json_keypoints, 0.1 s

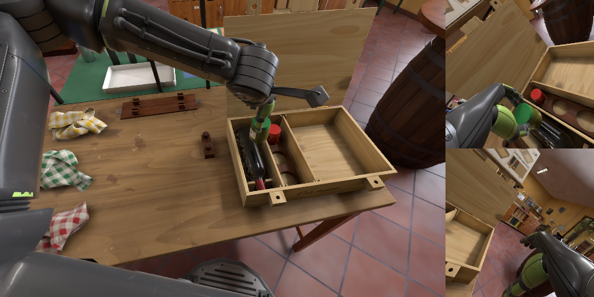R 405 -444 227, 41 4 -91, 90 11 41, 96, tips 15 -12 123, 21 106 124, 4 106 125, -13 107 122, -28 104 102. L 471 -23 176, 5 -1 -100, -98 21 -5, 40, tips 16 -18 125, 24 -73 126, 7 -73 125, -10 -43 56, -22 -42 51. Base. Head 10 52. Camera 95 11 526, 60 11 -79, 17 -98 0
{"right": {"points": [355.5, -448.6, 336.0, 352.2, -450.0, 202.8, 457.2, -437.5, 250.5], "thumb": [15.0, -12.1, 123.1], "index": [21.1, 105.7, 124.2], "middle": [4.0, 106.3, 125.3], "ring": [-12.5, 106.7, 121.6], "little": [-28.1, 104.4, 102.2]}, "left": {"points": [464.9, -22.4, 295.5, 441.5, -17.1, 174.2, 499.9, -29.6, 177.1], "thumb": [15.8, -18.3, 124.6], "index": [24.4, -73.1, 125.5], "middle": [6.6, -73.2, 125.1], "ring": [-9.8, -43.2, 56.1], "little": [-21.8, -42.2, 50.8]}, "base": [0.0, 0.0, 0.000], "head": [0.176, 0.908]}

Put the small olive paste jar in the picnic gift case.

{"right": {"points": [355.4, -448.7, 335.8, 352.1, -449.9, 202.6, 457.1, -437.4, 250.4], "thumb": [14.9, -12.0, 123.1], "index": [21.1, 105.6, 124.3], "ring": [-12.6, 106.7, 121.6]}, "left": {"points": [467.9, -67.2, 290.0, 451.3, -66.2, 169.1, 496.2, -69.0, 171.2], "thumb": [17.2, -41.6, 119.2], "index": [22.8, -61.0, 123.1], "middle": [6.3, -62.0, 121.8], "ring": [-10.0, -43.1, 56.0], "little": [-21.2, -41.4, 51.4]}}
